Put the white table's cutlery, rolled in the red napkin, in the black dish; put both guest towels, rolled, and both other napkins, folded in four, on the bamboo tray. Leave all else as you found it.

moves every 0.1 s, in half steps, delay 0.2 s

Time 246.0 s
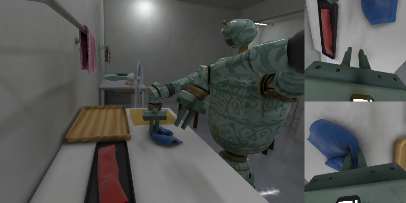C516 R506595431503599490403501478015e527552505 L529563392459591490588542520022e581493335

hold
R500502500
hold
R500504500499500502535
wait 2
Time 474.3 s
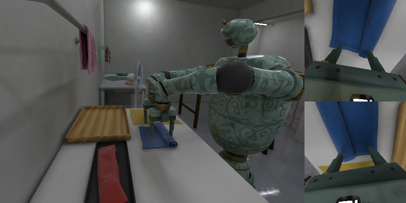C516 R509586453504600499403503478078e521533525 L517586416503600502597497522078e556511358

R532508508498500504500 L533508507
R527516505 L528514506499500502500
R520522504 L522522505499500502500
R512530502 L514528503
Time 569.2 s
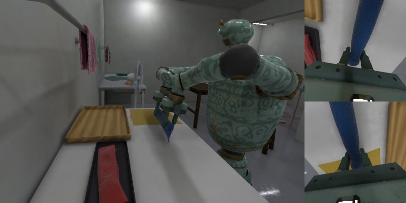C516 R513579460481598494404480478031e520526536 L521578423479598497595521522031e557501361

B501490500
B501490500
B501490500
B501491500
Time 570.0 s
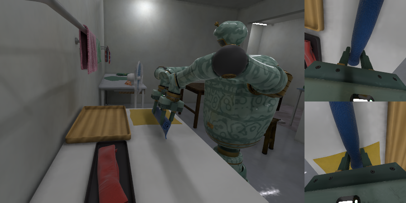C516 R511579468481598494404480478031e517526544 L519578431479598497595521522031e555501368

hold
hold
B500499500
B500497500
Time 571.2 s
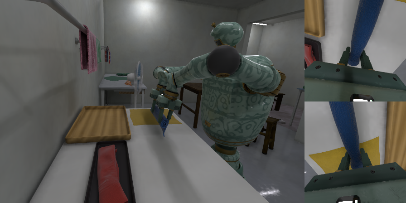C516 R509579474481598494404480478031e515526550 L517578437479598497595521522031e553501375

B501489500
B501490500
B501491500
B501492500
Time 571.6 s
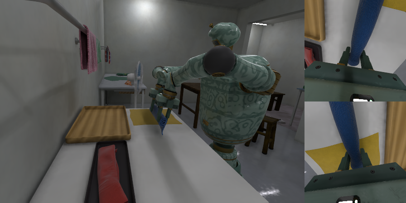C516 R507579478481598494404480478031e514526554 L515578441479598497595521522031e551501379

B501492500
B500493500
B500495500
B500496500
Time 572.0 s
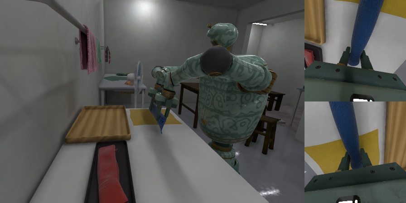C516 R506579482481598494404480478031e513526557 L514578444479598497595521522031e550501382

hold
hold
B501499500
B501498500
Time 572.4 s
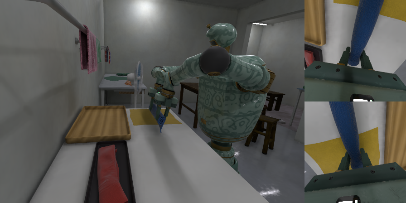C516 R506579483481598494404480478031e513526558 L514578446479598497595521522031e550501383

B500496500
B500494500
B501493500
B501493500
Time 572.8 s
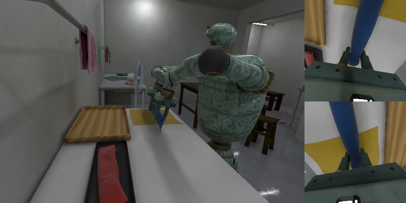C516 R506579484481598494404480478031e512526560 L513578447479598497595521522031e549501385

B501492500
B501490500
B501490500
B501490500
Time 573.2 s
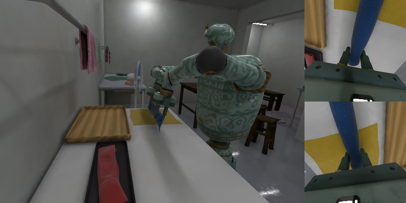C516 R504579487481598494404480478031e511526563 L512578450479598497595521522031e548501388

B501490500
B501490500
B500490500
B500491500
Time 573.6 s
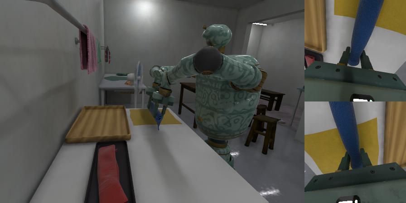C516 R503579492481598494404480478031e509526567 L511578455479598497595521522031e547501392

B501493500
B501494500
B501494500
B500496500
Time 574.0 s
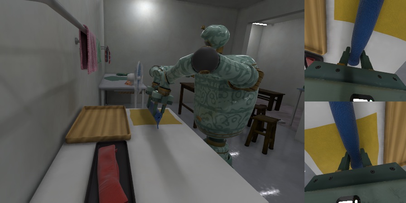C516 R502579495481598494404480478031e509526571 L510578458479598497595521522031e546501396

B500498499
hold
B500499500
B500498501
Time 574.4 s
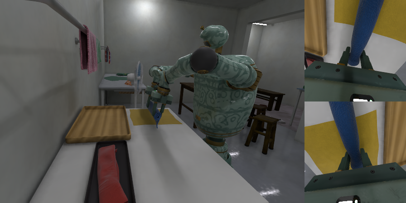C516 R502579496481598494404480479031e508526572 L509578459479598497595521522031e545501397

B501496500
B501495500
B500494500
B500493500
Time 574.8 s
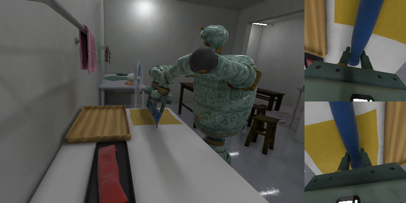C516 R501579498481598494404480479031e508526573 L509578460479598497595521522031e545501398

B501492500
B501492500
B501491500
B501490500
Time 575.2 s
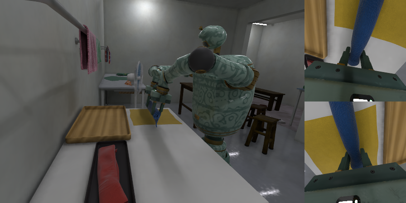C516 R500579501481598494404480479031e507526576 L508578464479598497595521522031e544501401

B501490500
B501490500
B501489500
B501489500
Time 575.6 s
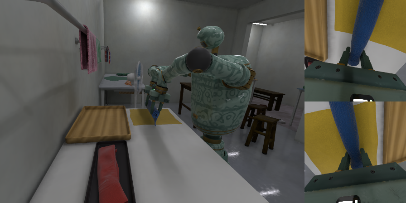C516 R499579505481598494404480479031e505526581 L506578468479598497595521522031e543501406

B501490500
B501491500
B501492500
B501493500
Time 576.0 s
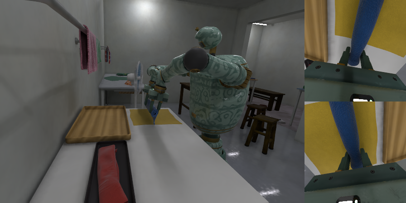C516 R497579509481598494404480479031e504526585 L505578472479598497595521522031e541501410

B500494500
B500494500
B500496500
B501497500
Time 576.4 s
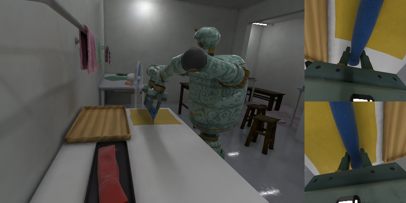C516 R497579512481598494404480479031e503526588 L504578475479598497595521522031e540501413

hold
hold
B500499500
B500497500
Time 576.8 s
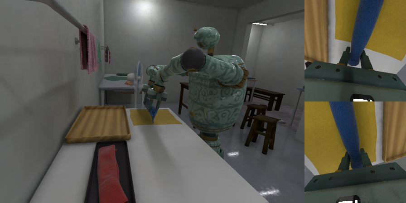C516 R496579513481598494404480479031e503526588 L504578475479598497595521522031e540501413

B500495500
B500494500
B501493500
B501492500
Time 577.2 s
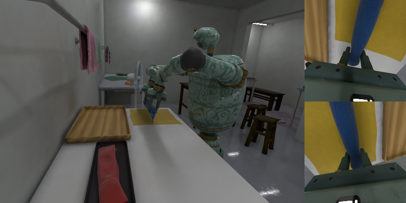C516 R496579514481598494404480479031e502526590 L503578477479598497595521522031e540501415

B501491500
B501490500
B501490500
B501490500
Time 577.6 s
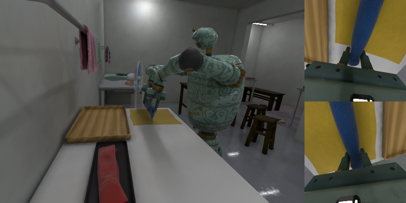C516 R494579518481598494404480479031e501526594 L502578481479598497595521522031e538501419

B501490500
B501490500
B501491500
B500492500
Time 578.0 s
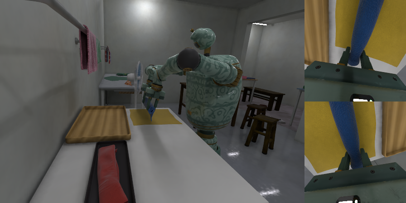C516 R493579522481598494404480479031e500526598 L501578485479598497595521522031e537501423

B500492500
B501493500
B501495500
B500497500
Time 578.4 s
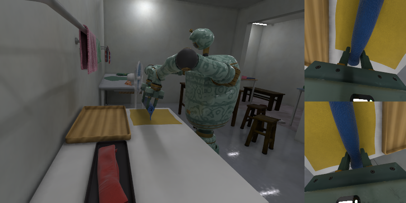C516 R492579525481598494404480479031e499526601 L500578488479598497595521522031e536501426

B500498500
hold
B500498500
B500496500
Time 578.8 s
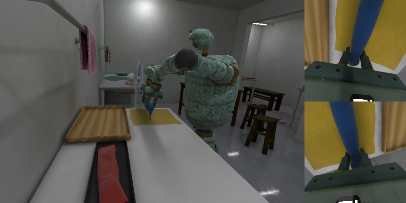C516 R492579526481598494404480479031e498526602 L500578489479598497595521522031e536501427

B501494500
B501492500
B501491500
B501491500
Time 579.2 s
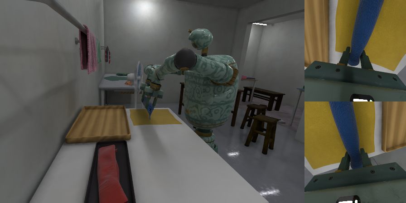C516 R491579529481598494404480479031e498526605 L499578492479598497595521522031e535501429

B501491500
B501492500
B500494500
hold
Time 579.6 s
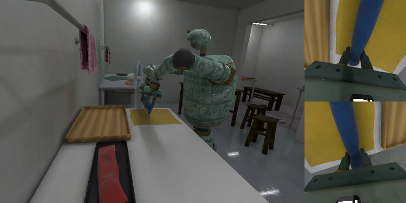C516 R490579532481598494404480479031e496526608 L497578495479598497595521522031e534501433

hold
hold
hold
hold
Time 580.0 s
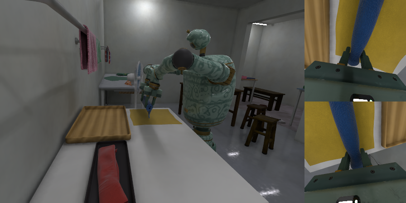C516 R490579533481598494404480479031e496526609 L497578496479598497595521522031e533501434

hold
hold
R489498499499500502500 L490498497499500502500
R475494496499500506500 L476494494499500506500
R459492491499500511500 L461492492499500511500
